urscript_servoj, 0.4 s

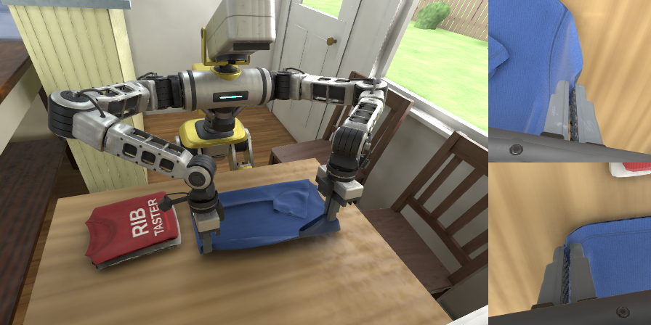R joints 109 40 -115 105 -93 67 -24, 488 -165 826, 26 0 -97, -97 0 -26, 4. L joints 106 34 -101 88 95 -82 -36, 526 151 892, 18 0 -98, 98 0 18, 4. Torso joints 282. Base. Camera 833 -240 1395, -71 31 -64, 33 94 9
servoj([1.8951, 0.6904, -2.0135, 1.8343, -1.6314, 1.1696, -0.4275]) # right
rq_move(245) # right
servoj([1.8428, 0.5863, -1.7620, 1.5400, 1.6530, -1.4294, -0.6341]) # left
rq_move(245) # left
set_torso([0.282])
set_base([0.000, 0.000, 0.0000])

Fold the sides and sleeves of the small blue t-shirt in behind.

servoj([1.9372, 0.7286, -2.0563, 1.9686, -1.7602, 1.1288, -0.2925]) # right
rq_move(240) # right
servoj([1.8968, 0.6847, -1.7608, 1.7884, 1.6032, -1.4201, -0.4802]) # left
rq_move(240) # left
set_torso([0.283])
